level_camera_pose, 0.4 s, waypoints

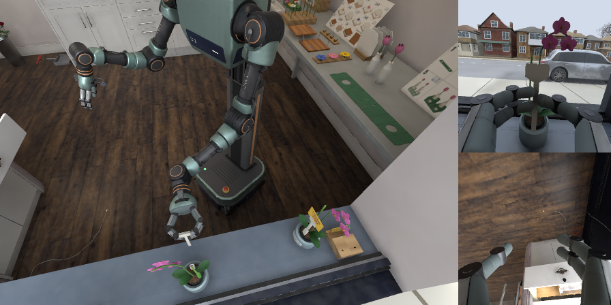R -670 652 851, -30 95 -2, 5 -1 -100, 72, tips 0 -45 146, 12 44 146, -12 44 147. L -130 671 205, 24 -2 -97, -97 0 -24, 2, tips 0 11 130, 12 -8 131, -12 -8 131. Base. Camera 844, 0 78 63, 100 1 0
R333663463470595498505499400072t500500500i500500500m500500500 L467668301524498403403500476002t500500500i500500500m500500500 B500500500

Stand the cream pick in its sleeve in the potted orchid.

R332663463470595498505499400072t500499500 L469668291523498403403500477000t500497498i500502498m500503499
